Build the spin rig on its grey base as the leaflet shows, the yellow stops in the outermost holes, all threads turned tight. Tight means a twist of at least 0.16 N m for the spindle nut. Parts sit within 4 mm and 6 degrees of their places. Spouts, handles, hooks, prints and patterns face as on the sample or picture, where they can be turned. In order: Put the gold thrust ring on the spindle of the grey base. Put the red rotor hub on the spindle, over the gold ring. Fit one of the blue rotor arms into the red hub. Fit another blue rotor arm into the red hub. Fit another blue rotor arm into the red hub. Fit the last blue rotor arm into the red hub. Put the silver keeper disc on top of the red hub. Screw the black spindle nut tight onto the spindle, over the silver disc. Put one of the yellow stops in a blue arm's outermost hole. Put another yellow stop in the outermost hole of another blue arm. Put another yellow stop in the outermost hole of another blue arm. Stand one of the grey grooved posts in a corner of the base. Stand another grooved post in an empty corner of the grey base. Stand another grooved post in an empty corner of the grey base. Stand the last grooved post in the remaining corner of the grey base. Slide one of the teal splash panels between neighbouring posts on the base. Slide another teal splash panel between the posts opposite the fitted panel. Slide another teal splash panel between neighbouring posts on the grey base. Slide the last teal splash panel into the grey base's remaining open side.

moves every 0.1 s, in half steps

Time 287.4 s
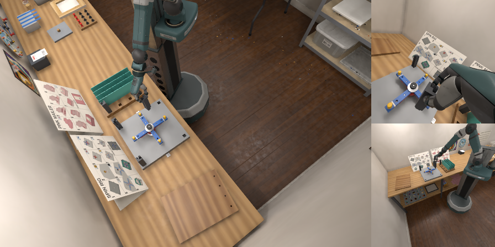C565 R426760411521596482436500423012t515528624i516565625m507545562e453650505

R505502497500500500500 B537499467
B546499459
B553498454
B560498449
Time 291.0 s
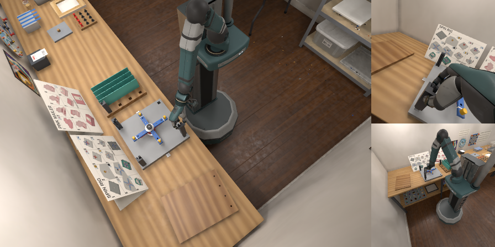C565 R476783379522594474418504444012t516528624i516565625m507545562e505654444

R501502498500498500500
R501504498501496502500
R502512499
R502518499
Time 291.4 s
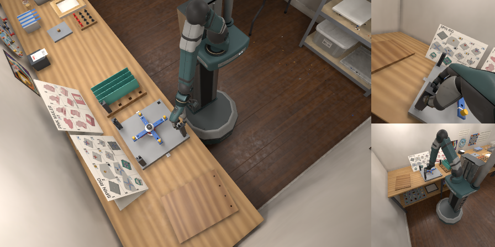C565 R476784379522594474418503442012t516528624i516565625m507545562e504655443

R499518498
R500516500
R502512499498500501500
R506512498496500501500
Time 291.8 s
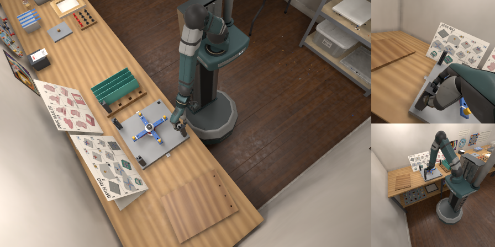C565 R476788379522594474418503442012t516528624i516565625m507545562e503657441

R508512498496500501500
R510512497494500502500
R508512498
hold
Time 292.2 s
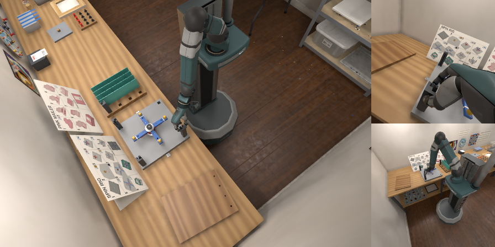C565 R478789378521593470418500442012t516528624i516565625m507545562e502659439

hold
hold
R502510499t501520494i502482494m500500501
R502512499t502527491i504475491
R502518501t502527490i504475490
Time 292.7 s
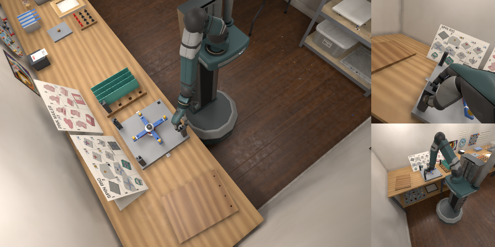C565 R478790378521593470418500442011t517528624i516565625m507545563e502659438

R501524502
R501524502i502474490
R501524502
R502524501
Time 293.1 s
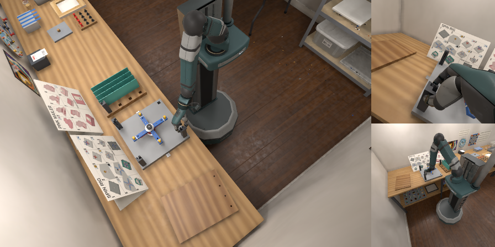C565 R478793378521593470418500442011t516529624i515565625m507545563e501661436

R500520500
R501516502
hold
hold
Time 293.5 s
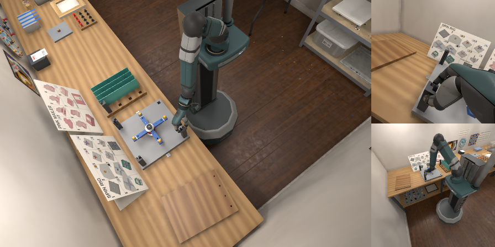C565 R478793378521593470418499442011t517529624i515565625m507545563e501662436

R500508500
R502500499t501520494i503480493
Rt500507498i501493498
Rt500499500i500501500
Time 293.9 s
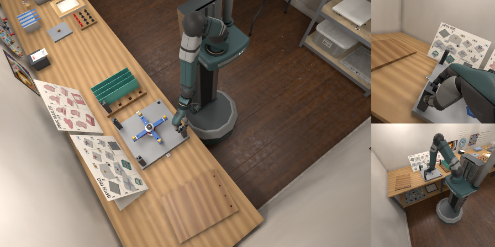C565 R478793378521593470419500442012t516528624i515565625m507545563e501661436

R500502500t501497500i500503500
R499498498t501495500i500504500
R499490498t500489500i500511500m500499505
R500478500t499490500m500498507
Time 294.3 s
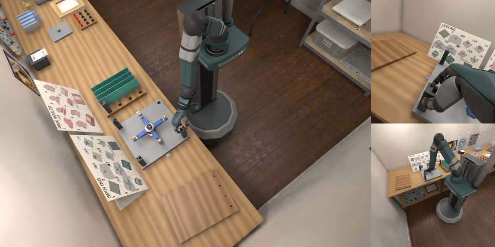C565 R478792378521593470419500442024t516520624i515574625m507544566e501661437

R501466502t498494500i500506500m500499507
R501460502m500500506
R500462500
R500468500
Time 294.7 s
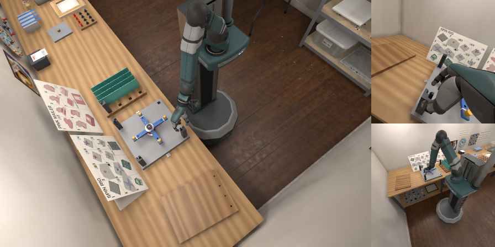C565 R478784378521593470418500442029t515516624i515577625m507543573e504655442

R502480499
hold
Rm499500501
hold
R498498501t500499500i500501500
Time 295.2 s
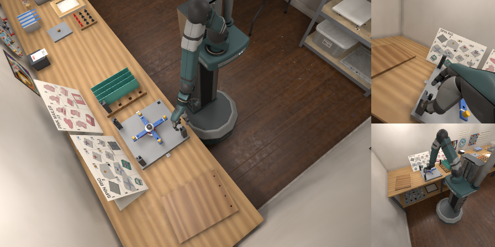C565 R478782378521593471419500442029t515516624i515577625m506543574e506654444

R492482502
R479468508502502501500
R448474520507504504500
R415488531510506508500
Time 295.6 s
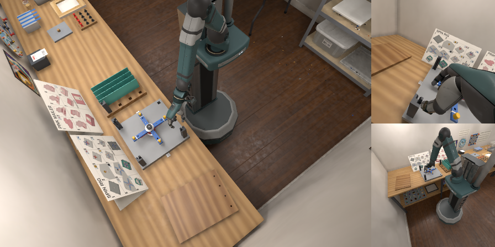C565 R470777381518595473417500444031t515515624i515578625m506543574e505651449

R396496536513506509500
R387500541515506508500
R383500544517506508500
R384498546516506506500
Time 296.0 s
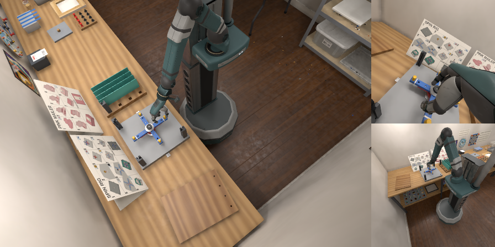C565 R446777389512598483415502448031t515515624i515578625m506543574e497653452

R382500546514504507500
R382500546514502507500
R382500546516502504500
R384500546516500504500
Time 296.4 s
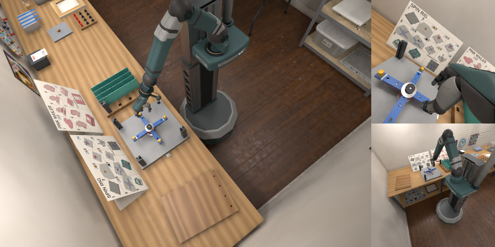C565 R421777398509599495414505450031t515515624i515578625m506543574e487657454

R383500544516498504500
R381500544516498504500
R382498546513496503500
R384500546513496503500
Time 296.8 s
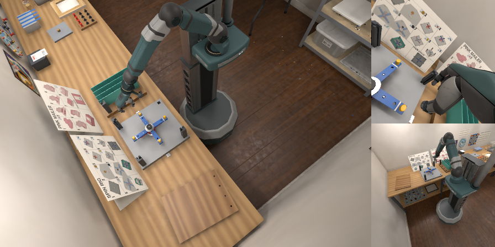C565 R399777406507600505415508449031t515515624i515578625m506543574e476665456

R386500545515494500500
R385500543515494500500
R383500544513492501500
R385500543513492501500
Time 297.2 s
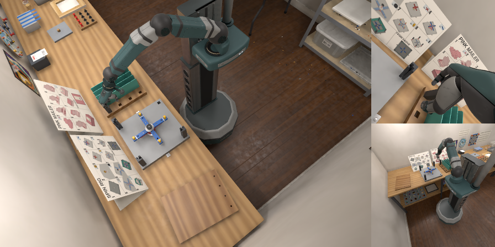C565 R374777416507598516417515446031t515515624i515578625m506543574e463679458

R391504540513492501500
R402512535511492501500
R434526524507494502500
R470534512
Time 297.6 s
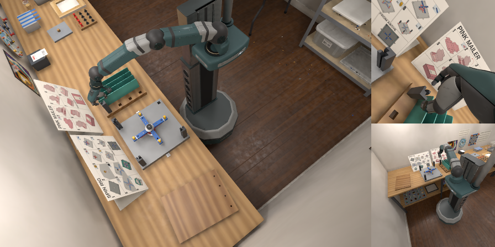C565 R353782423507597524421520443031t515515624i515578625m506543574e452701460

R491522505
hold
hold
hold
